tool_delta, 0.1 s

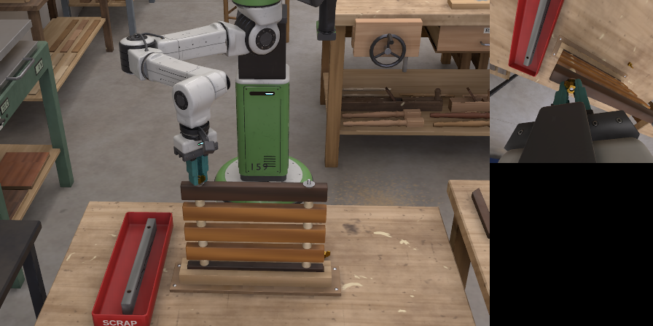R -135 897 1384, 0 100 1, 82 0 58, 16. Base. Camera 1967, -1 53 85, 100 2 0

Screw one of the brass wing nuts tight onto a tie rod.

R500500500500500512484 B500500500
